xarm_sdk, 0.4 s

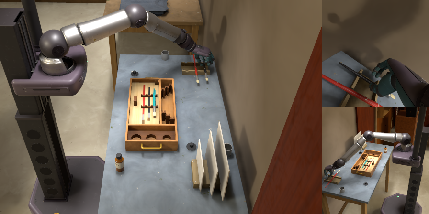R 737 357 51, 22 0 -98, 98 0 22, 22, tips 15 29 124, 23 65 125, 6 66 125, -10 40 66, -21 39 60. Base. Camera 446 -1165 1108, 3 74 -67, 100 -2 2
arm.set_servo_cartesian([736.8, 357.5, 51.4, 167.5, 0.1, 89.7])
arm.set_gripper_position(191)
arm.move_thumb(14.9, 28.6, 124.2)
arm.move_index(23.3, 64.8, 125.2)
arm.move_middle(6.4, 65.7, 125.3)
arm.move_ring(-9.9, 40.2, 66.1)
arm.move_little(-21.4, 38.8, 59.8)
base.move(0.0, 0.0, 0.0)

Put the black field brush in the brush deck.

arm.set_servo_cartesian([737.1, 357.0, 35.6, 167.5, 0.1, 89.7])
arm.move_thumb(15.0, 28.7, 124.2)
arm.move_middle(6.3, 65.7, 125.3)
arm.move_ring(-10.0, 40.3, 65.7)
arm.move_little(-21.0, 39.3, 59.5)
base.move(0.0, 0.1, 0.0)
